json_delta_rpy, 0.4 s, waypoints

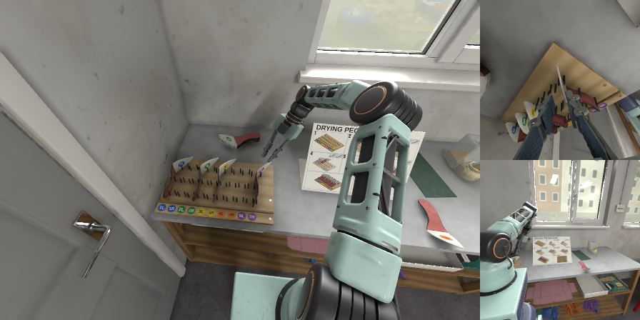R 584 78 134, -27 41 -87, -65 -75 -16, 24. Base. Head 6 49. Camera -2 143 763, 66 7 -75, 10 -99 0

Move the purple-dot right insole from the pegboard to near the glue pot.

{"arm": {"position": {"x": -0.3, "y": 1.8, "z": -16.1}, "rotation": {"roll": -0.6, "pitch": -0.2, "yaw": 0.0}, "grip": 0.16}, "head": {"pan": -0.2, "tilt": -0.1}}
